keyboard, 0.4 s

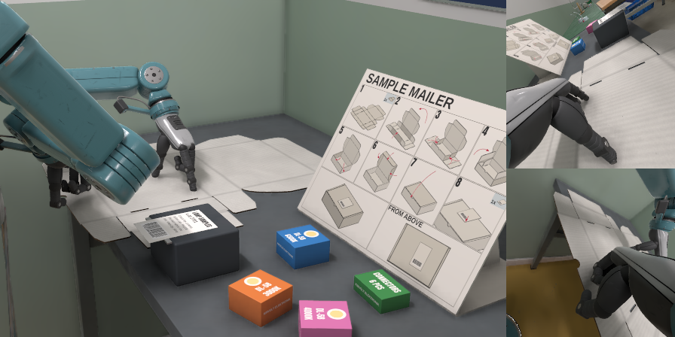R -357 528 1189, -1 100 -3, 42 3 91, 0, tips 16 24 106, 20 35 72, 6 43 74. L -166 521 1301, -9 99 -12, -75 1 66, 73, tips 15 14 122, 15 -104 124, 6 -43 75. Base. Camera 533, 0 36 93, 100 0 0

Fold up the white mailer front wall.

R> d6 f28 w3 i1 l1 L> x15 thumb 0 -1 0
